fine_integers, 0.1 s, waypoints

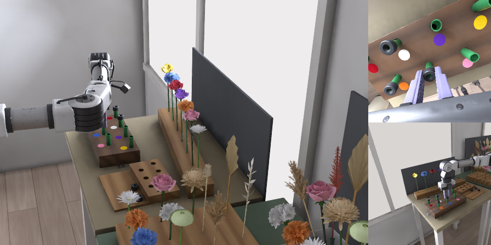R 636 382 93, 0 0 -100, 2 -100 0, 21. Camera 679 -1294 927, 13 88 -45, 99 -14 1
63634,38179,9332,31395,308,-1,2089

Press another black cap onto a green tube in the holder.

63660,38180,8315,31426,309,214,31
